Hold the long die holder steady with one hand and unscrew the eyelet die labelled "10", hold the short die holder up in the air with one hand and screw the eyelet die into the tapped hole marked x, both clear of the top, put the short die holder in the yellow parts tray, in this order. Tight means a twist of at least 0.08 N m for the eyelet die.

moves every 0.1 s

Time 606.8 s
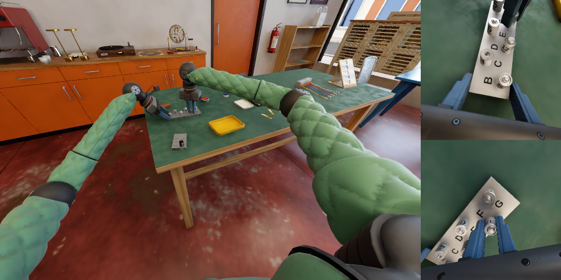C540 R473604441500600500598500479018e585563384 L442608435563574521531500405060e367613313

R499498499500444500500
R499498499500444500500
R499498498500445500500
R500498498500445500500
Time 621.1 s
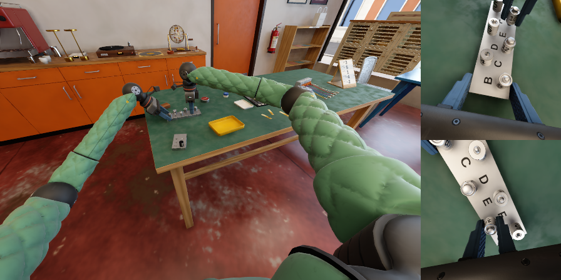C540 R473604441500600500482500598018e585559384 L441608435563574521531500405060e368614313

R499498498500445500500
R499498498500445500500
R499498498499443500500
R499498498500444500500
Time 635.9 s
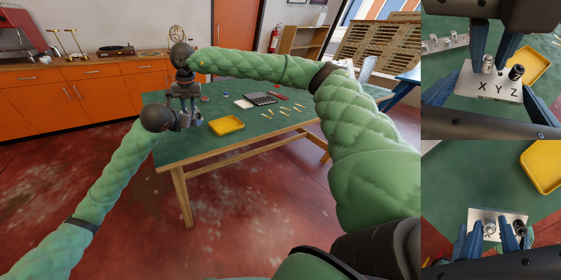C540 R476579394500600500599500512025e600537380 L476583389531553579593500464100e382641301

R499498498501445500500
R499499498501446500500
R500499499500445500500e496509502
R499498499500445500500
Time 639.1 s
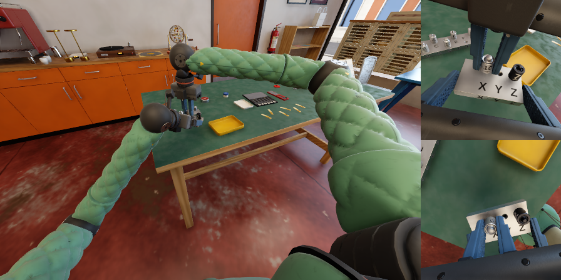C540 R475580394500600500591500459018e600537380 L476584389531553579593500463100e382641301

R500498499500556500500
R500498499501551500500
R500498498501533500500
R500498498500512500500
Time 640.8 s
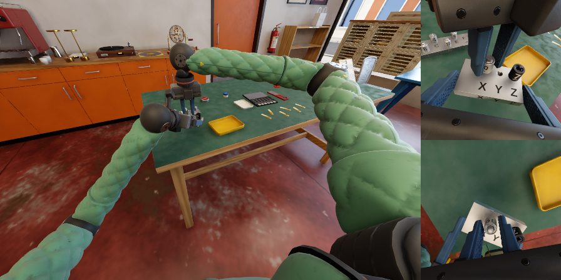C540 R475580394500600500591500541025e599539380 L476583389531553579593500464100e382642301

R500499498500446500500
R500498499500446500500e495507502
R499498499500445500500
R499498498501445500500
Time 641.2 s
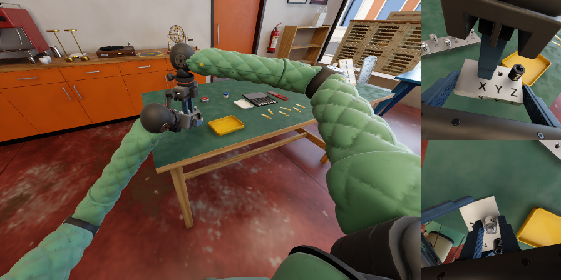C540 R475580394500600500533500594025e599542380 L476584389531553579593500464100e382642301

R499499498501446500500e495508502
R499499499500445500500
R500500499500449500500
R500500499500468500500
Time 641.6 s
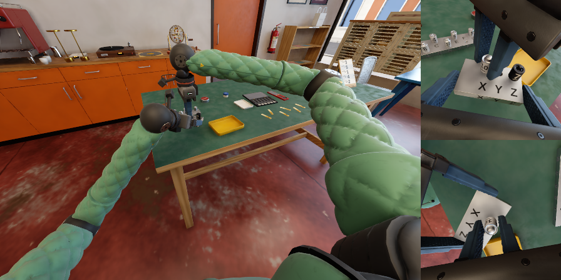C540 R475580394500600500456500590025e599544381 L476584389531553579593500464100e382642301

hold
R499498498
hold
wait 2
R499498499500500500475
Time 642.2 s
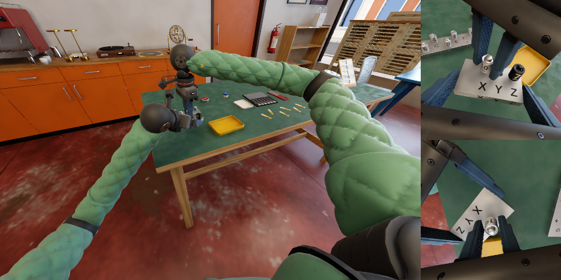C540 R475580394500600500447500585025e599545381 L476584389531553579593500464100e382642301

hold
hold
hold
hold
hold
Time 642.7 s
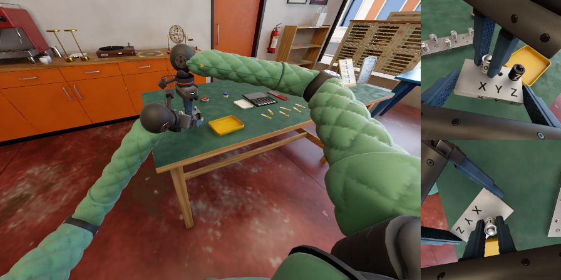C540 R475580394500600500447500585018e599545381 L476584389531553579593500464100e382642301

R500498498500512499500e497499501
R500498498500533499500
R500499498500548500500
R500499498500554500500e499497500
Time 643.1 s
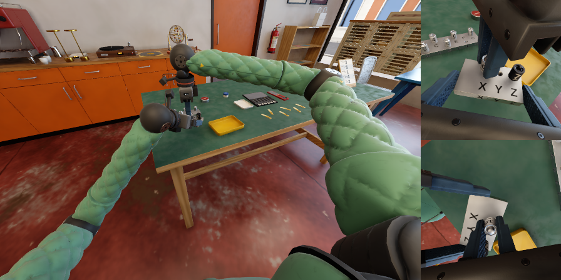C540 R475580394500600500496500600018e599544381 L476584389531554579593500463100e382642301

R500498499500555500500
R499498499500555500500
R499498498500554500500
R499499498500554500500e499496500
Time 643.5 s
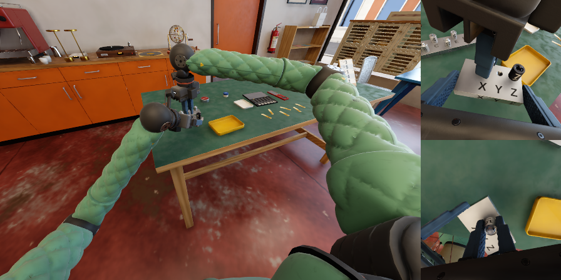C540 R475580394500600500570500571018e599541380 L476583389531554579593500463100e382641301

R500499498500555500500
R500498498500555500500
R500498499500555500500
R499499499500554500500
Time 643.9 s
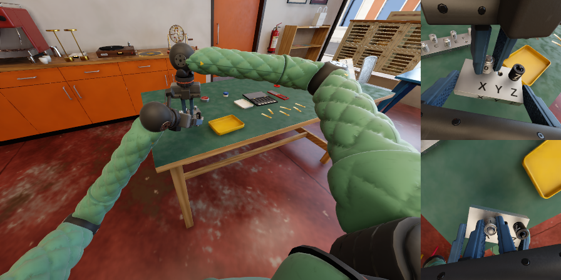C540 R475580394500600500600500498018e599538380 L476583389531554579593500463100e382641302

R499499498500555500500e497497501
R499498498500555500500
R500498498501554500500
R500499498500554500500e499497500
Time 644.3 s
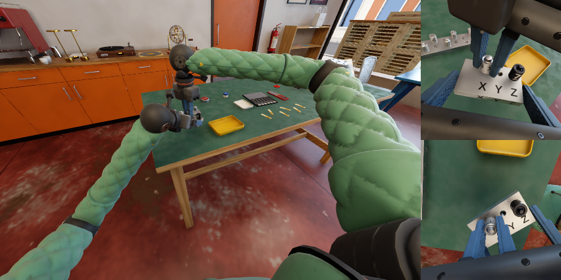C540 R475581394501600500566500425018e599536380 L476584389531553579593500463100e382642301

R500498499500541501500
R499498499501520500500
hold
hold
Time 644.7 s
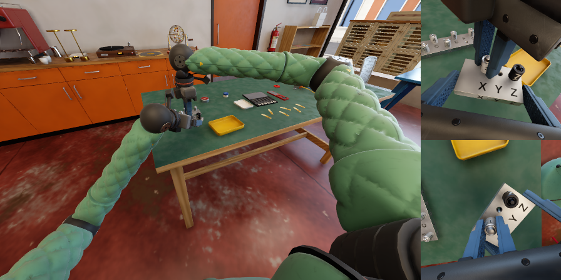C540 R475580394501600500543500410018e599534379 L476583389531553579593500463100e382642301

R500498498500500501500
hold
hold
R499499499500499500510
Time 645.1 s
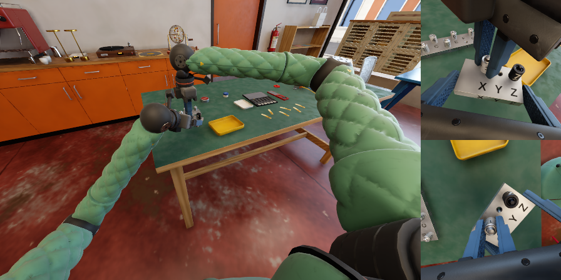C540 R475580394500600500543500410018e600534379 L476583389531553579593500463100e382641301

R499499499500495500507
R499498498500477500500
R500497498500458500500
R500497499500449500500e497508502
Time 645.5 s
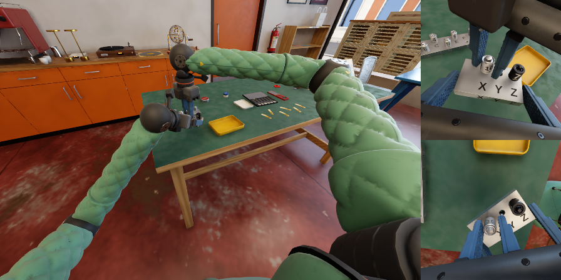C540 R475580394500600500577499436025e600536380 L476583389531553579593500464100e382642301

R499498499501446500500
R499498499501445500500
R499498498500445500500
R499498498500446500500e497507502
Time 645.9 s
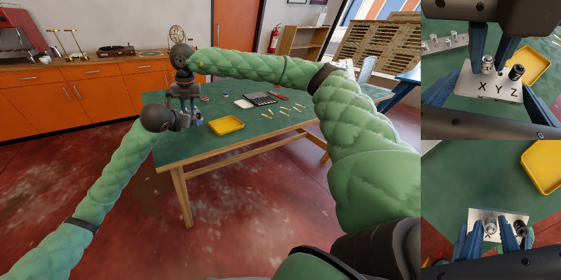C540 R475580394500600500599500512025e599538380 L476583389531553579593500464100e382641301

R499499499500445500500
R500499499500446500500
R500499498500445500500
R500498498500445500500e496508502
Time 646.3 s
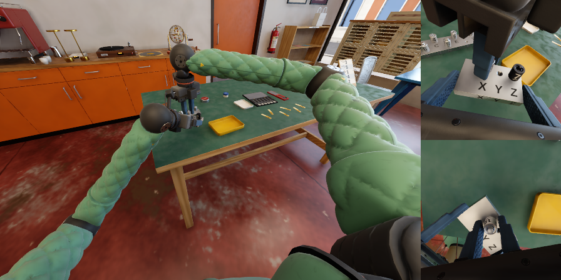C540 R475580394500600500560500580025e599541380 L476584389531553579593500464100e382642301

R499498499500445500500
R499498499500446500500
R499499498501445500500e495508502
R499499499501446500500
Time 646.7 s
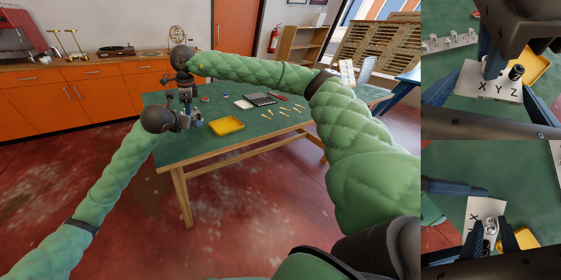C540 R475581394500600500483500599025e599544381 L476584389531553579593500464100e382642301

R500500499500450500500
R500500498500467500500
R499498498500488500500
R499498498
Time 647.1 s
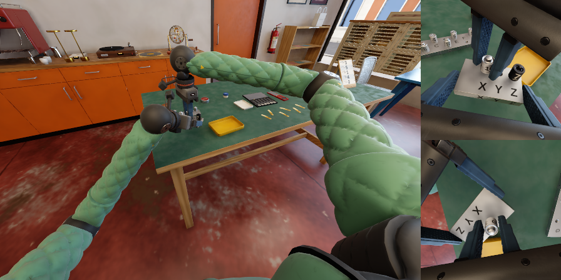C540 R475581394500600500447500585025e599546381 L476584389531553579593500464100e382642300

hold
R500498499500500500475
hold
hold
hold
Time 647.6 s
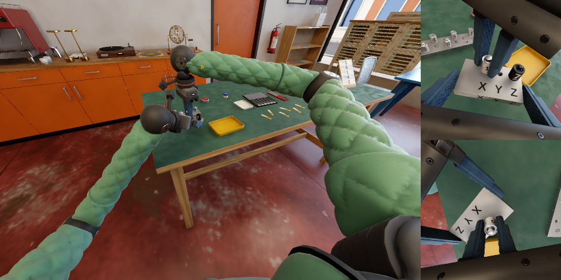C540 R475581394500600500447500584018e599546381 L476584389531553579593500463100e382642300

R499499498500504500500
R499499498500523500500
R499499498500543500500
R499498498500552500500
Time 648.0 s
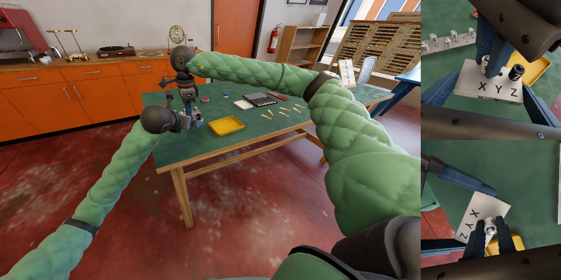C540 R475582394500600500478500597018e599546381 L476584389531553579593500464100e382642300

R499498498500554500500e496498501
R499499498500554500500
R499499498500555500500
R500499499500555500500e499496500
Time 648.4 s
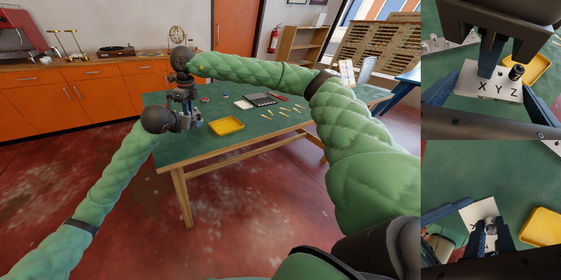C540 R475582394500600500555500584018e599544381 L476585389531554579593500464100e382642300

R499498499500555500500
R499498499500555500500
R499498498500555500500
R500499499500554500500
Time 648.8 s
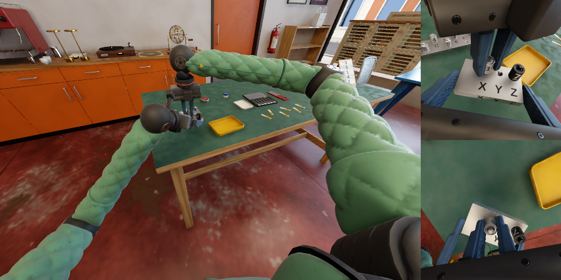C540 R475581394501600500598500517018e599541380 L476584389531554579593500464100e382642301

R500499499501554500500
R499498499501555500500e500495500
R499498498500554501500
R499498498500556501500
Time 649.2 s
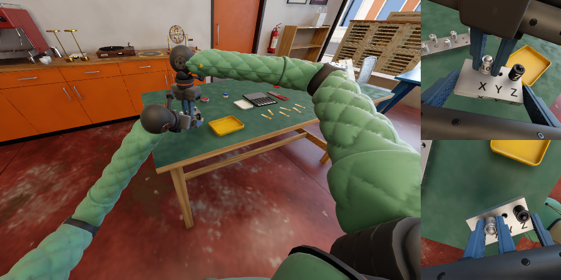C540 R475581394500600500580500440018e599538380 L476584389531553579593500463100e382642301

R500499499500550500500
R500499499500533500500
hold
R500498499501502500500
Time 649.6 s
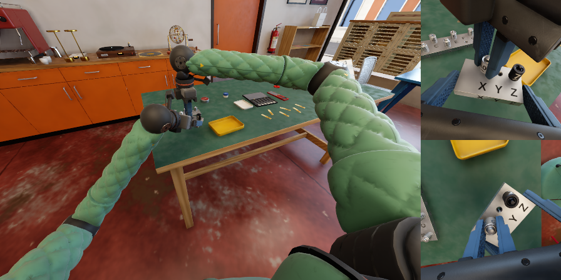C540 R475581394500600500543500410018e600538380 L476584389531553579593500463100e382642301

hold
hold
R499499498500499500510
R499498498500495500507
R499498499500477500500
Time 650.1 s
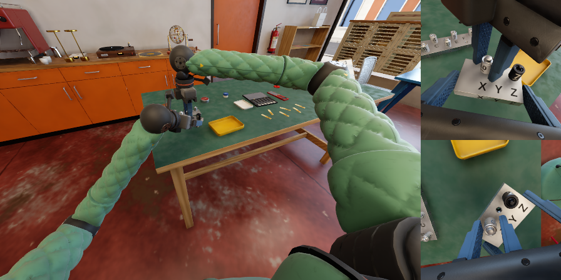C540 R475581394500600500545500411025e599538380 L476584389531553579593500464100e382642301

R500497499501458500500e496506502
R500497498501447500500
R499497498500446500500
R499499498500446500500e495508502
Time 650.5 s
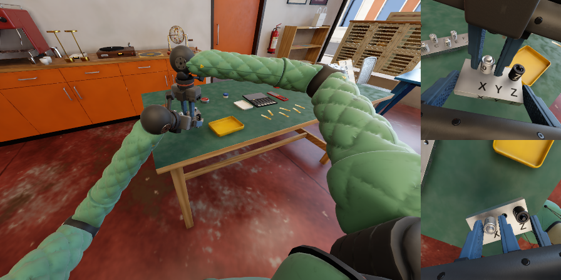C540 R475581394500600500592500461025e599540380 L476585389531553579593500464100e382642300

R499499499500445500500
R500498499500445500500
R500498499500446500500e495508502
R499498498500446500500
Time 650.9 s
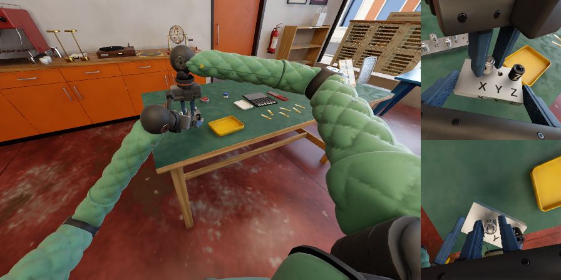C540 R475581394500600500591500541025e599542380 L476585389531553579593500464100e382642300

R499498498500446500500
R499499499501445500500e498506501
R499499499501445500500
R500498498500445500500
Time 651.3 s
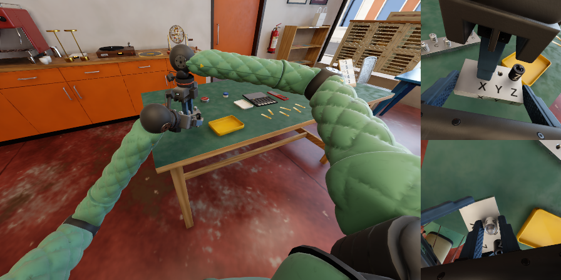C540 R475580394500600500532500595025e599543381 L476584389531553579593500464100e382642301

R500498499500446500500
R500500499500446499500e496507502
R499500498500449499500
R499499498500468500500
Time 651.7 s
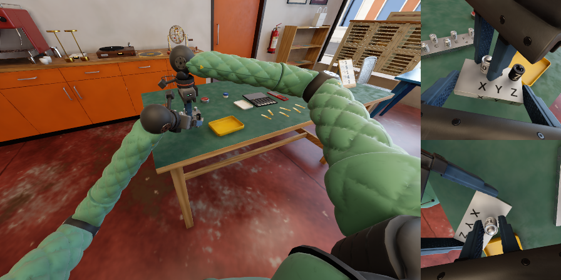C540 R475581394500600500456500590025e598546381 L476584389531553579593500464100e382642300

R499499498
hold
hold
R499498499500500500475
hold
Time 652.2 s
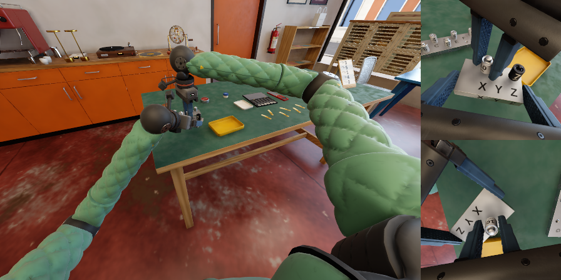C540 R475582394500600500447500585025e598546381 L476584389531553579593500464100e382642300

hold
hold
R500499498500504500500
R500499498500523500500
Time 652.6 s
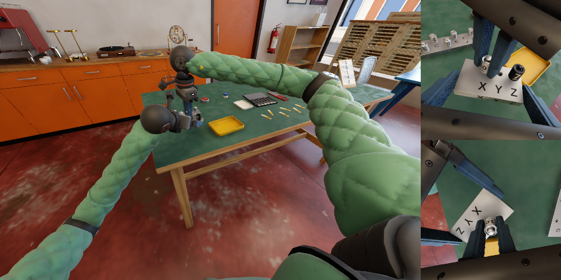C540 R475582394500600500449500586018e599546381 L476584389531553579593500463100e382642300

R499499498500543500500
R499498498500552500500e497498501
R499498498500555500500
R500498498500554500500
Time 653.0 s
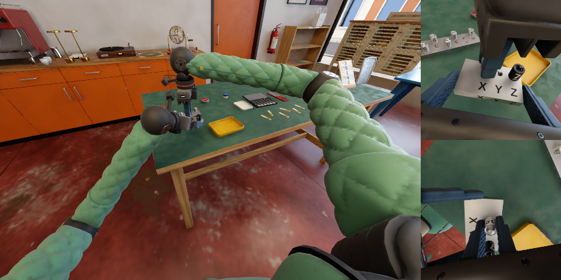C540 R475583394500600500518500598018e599546381 L476585388531553579593500464100e382643300

R500500498500554500500e499498500
R500499499500555500500
R499498499500555500500
R499498498501555500500
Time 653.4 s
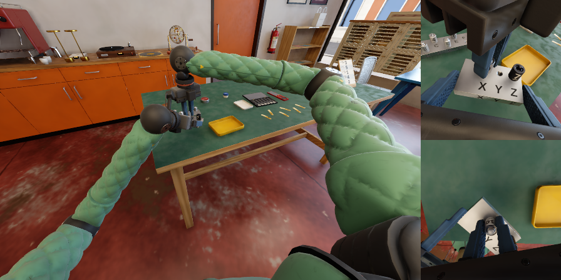C540 R475582394500600500584500555018e599543380 L476584389531554579593500463100e382642301

R499499498501554500500e499496500
R499499498500555500500
R500498498500555501500
R500498498501555501500
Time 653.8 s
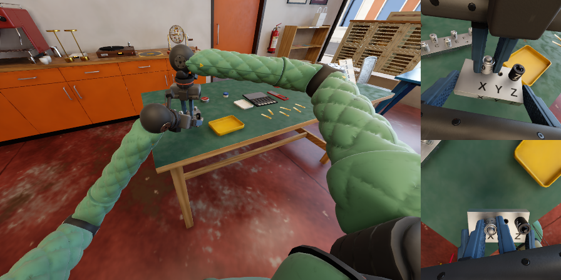C540 R475581394500600500597500477018e599540380 L476584389531553579593500463100e382642301

R500499498500554500500
R499499498500554500500e497497501
R499499499500551500500
R499499498501532500500
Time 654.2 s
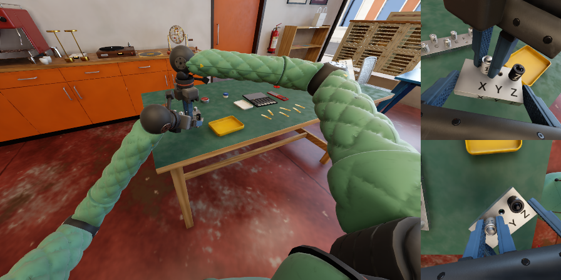C540 R475582394500600500553500415018e599538380 L476584389531553579593500463100e382642300

R499499498500513500500
hold
hold
R500498498500499500510
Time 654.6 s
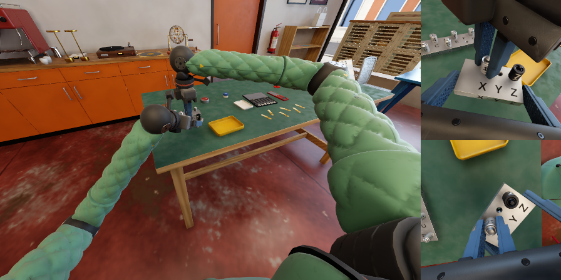C540 R475582394500600500543500410018e599538380 L476584389531553579593500464100e382642300

R500498498500495500507
R499498499500477500500
R499497499500458500500
R499497499500448500500e496507502
